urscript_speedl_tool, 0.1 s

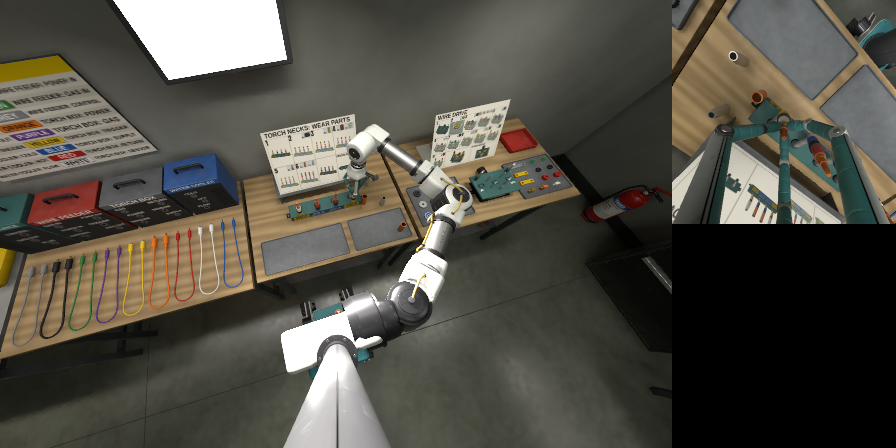R 81 901 557, 0 100 0, -88 0 -47, 9, tips 0 -11 199, 9 5 200, -9 6 199. Base. Camera 1073, 0 92 40, 100 0 0

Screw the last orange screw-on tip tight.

speedl(in_tool([0.000, 0.000, 0.000, 0.00, -0.01, 1.93]), a=5)
rq_move(255)
set_thumb([0.000, 0.000, 0.000])
set_index([0.000, 0.000, 0.000])
set_middle([0.000, 0.000, 0.000])
set_base([0.000, 0.000, 0.00])
